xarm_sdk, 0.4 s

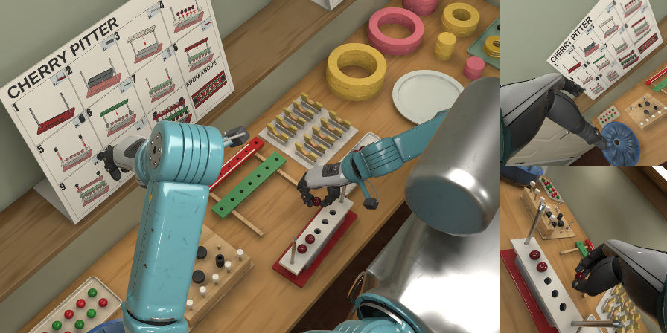R 363 -115 122, 5 3 -100, 90 44 6, 15, tips 15 31 124, 23 59 125, 6 61 125. L 390 299 617, 0 0 -100, -100 0 0, 96, tips 15 12 123, 21 -106 124, 4 -106 125. Base. Camera -44 588 1383, 38 -44 -82, -76 -65 0
right.set_servo_cartesian([362.6, -115.0, 122.1, 176.4, -0.3, 116.1])
right.set_gripper_position(130)
right.move_thumb(15.2, 30.5, 124.1)
right.move_index(23.4, 59.4, 125.0)
right.move_middle(5.8, 61.0, 124.8)
left.set_servo_cartesian([389.7, 299.1, 616.8, 179.9, 0.0, -90.0])
left.set_gripper_position(850)
left.move_thumb(15.1, 12.0, 123.1)
left.move_index(21.2, -105.7, 124.2)
left.move_middle(4.1, -106.2, 125.3)
base.move(0.0, 0.0, 0.0)

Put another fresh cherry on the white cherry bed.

right.set_servo_cartesian([331.3, -88.0, 97.6, 176.1, -0.2, 106.9])
right.set_gripper_position(1)
right.move_thumb(16.1, 40.6, 121.6)
right.move_index(22.9, 55.6, 123.8)
right.move_middle(5.7, 55.6, 122.5)
left.set_servo_cartesian([389.4, 299.0, 616.9, 179.9, 0.0, -90.0])
